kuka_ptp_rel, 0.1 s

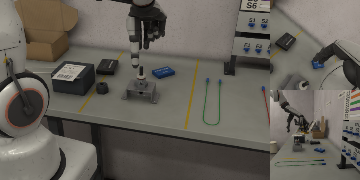R joints 20 -3 127 31 33 -69, 546 -87 1026, 0 0 -100, 98 17 0, 120, tips 22 -3 177, 33 136 180, 9 141 178, -14 57 94, -30 55 84. Torso joints 539. Camera -302 -378 1418, 81 29 -51, 34 -94 0

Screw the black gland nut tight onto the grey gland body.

PTP_REL {A1 -0.78, A2 -0.39, A3 0.43, A4 -0.27, A5 -0.40, A6 1.13}
GRIP(104.5)
SET_thumb({thumb_x 0.1, thumb_y 4.4, thumb_z -0.1})
SET_index({index_x -0.1, index_y -3.7, index_z 0.1})
SET_middle({middle_x 0.0, middle_y -4.5, middle_z 0.0})
